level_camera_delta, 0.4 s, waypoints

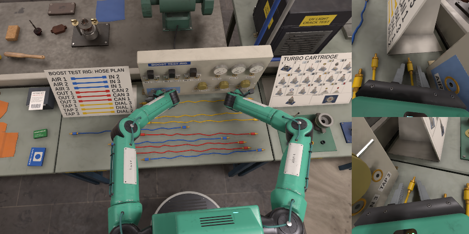R 426 1255 620, 64 67 37, 50 0 -87, 36. L -174 1254 591, -73 66 17, 23 0 97, 31. Base. Camera 1270, 0 93 37, 100 0 0

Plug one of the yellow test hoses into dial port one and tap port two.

R500501500500500501499 L495500502500500500501 B500500500
